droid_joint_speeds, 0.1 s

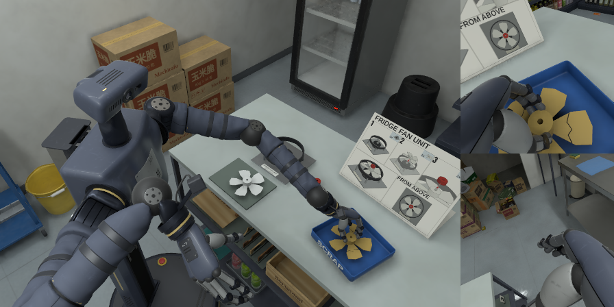R joints 149 68 -106 127 -100 96 -39, 470 -303 1320, 67 35 -66, 33 -93 -16, 96, tips 15 -12 123, 21 106 124, 4 106 125, -13 107 122, -28 104 102. L joints 74 17 -101 50 45 -41 106, 767 139 849, 25 -34 -91, -81 -58 0, 30, tips 15 -24 125, 24 -69 125, 6 -69 125, -10 -42 56, -22 -41 51. Torso joints 727. Base. Camera 551 -647 1961, -19 70 -69, 97 23 -4

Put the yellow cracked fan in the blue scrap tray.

[0.01, -0.01, 0.00, -0.01, 0.01, 0.01, 0.00, 0.00, 0.000, 0.000, 0.000, 0.000, 0.000, 0.000, 0.000, 0.000, 0.000, 0.000, 0.000, 0.000, 0.000, 0.000, 0.000, 0.01, -0.07, -0.25, -0.12, 0.09, 0.15, 0.12, 0.84, 0.000, 0.000, 0.000, 0.000, 0.000, 0.000, 0.000, 0.000, 0.000, 0.000, 0.000, 0.000, 0.000, 0.000, 0.000, -0.004, 0.000, 0.000, 0.00]
